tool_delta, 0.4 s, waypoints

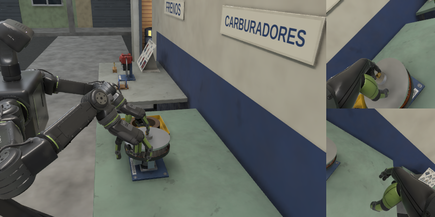R -93 497 761, 0 100 0, 100 0 -5, 75, tips 15 2 124, 23 92 125, 6 92 125, -10 40 66, -22 39 60. L -95 559 1047, 17 99 -1, -98 17 10, 34, tips 15 -14 124, 15 -82 125, 6 -44 74, -10 -40 66, -21 -39 59. Base. Camera 747, 1 39 92, 100 -1 0

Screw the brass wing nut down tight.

R500499500500500500500t500500500i500500500m500500500r500500500l500500500 L464511498500500500498t500500500i501505500m500500500r500501500l500500500 B500500500
